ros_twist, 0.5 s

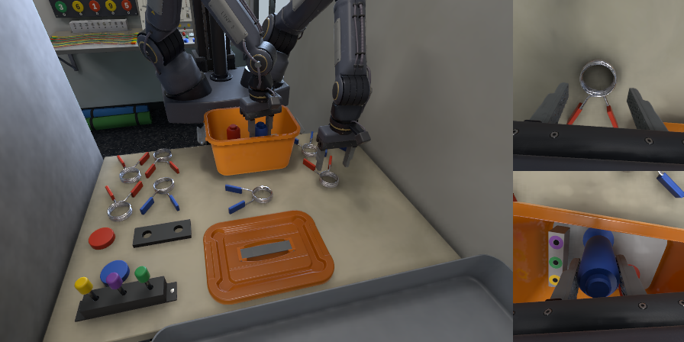R 368 29 117, 0 0 -100, 13 -99 0, 43. L 513 203 71, -1 0 -100, -12 -99 0, 74. Base. Camera 1025 -209 557, -72 25 -64, 32 95 1

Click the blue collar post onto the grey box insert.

right_twist: {linear: {x: -0.002, y: 0.002, z: -0.025}, angular: {x: 0.00, y: 0.00, z: 0.00}}
right_gripper: {position: 0.033}
left_twist: {linear: {x: 0.001, y: 0.001, z: 0.000}, angular: {x: 0.00, y: 0.00, z: 0.00}}
left_gripper: {position: 0.074}
cmd_vel: {linear: {x: 0.000, y: 0.000}, angular: {z: 0.000}}
